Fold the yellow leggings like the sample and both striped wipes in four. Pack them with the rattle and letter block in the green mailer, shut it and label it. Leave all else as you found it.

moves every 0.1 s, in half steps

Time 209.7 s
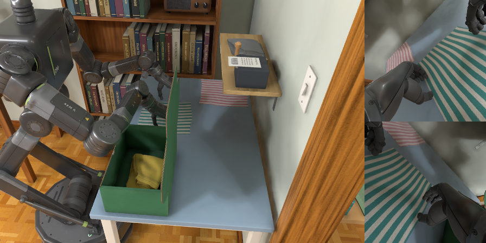C539 R480711502496600500599504510038t515520624i521574626m504573625r488574622l472576609e438660422 L483711556497600501402497518038t515480625i521427625m504426625r487426622l473424609e389687579

Re515478498
Re524464498
Re530454499
Re525460500
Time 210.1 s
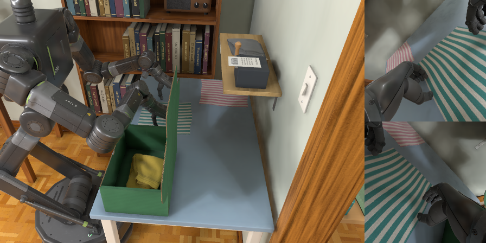C539 R480711502496600500599504510038t515520624i521574626m504573625r488574622l472576609e442654421 L483711556497600501402497518038t515480625i521427625m504426625r487426622l473424609e389687579

hold
hold
hold
R500504500 L499504498
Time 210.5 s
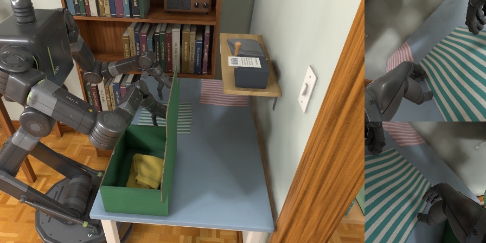C539 R481711502496600500599504510038t515520624i521574626m504573625r488574622l472576609e443651421 L483711556497600501402497518038t515480625i521427625m504426625r487426622l473424609e390687579

R500512500 L498510497
R498516501 L498516497
R497514499 L498514497
R497510499 L499508498
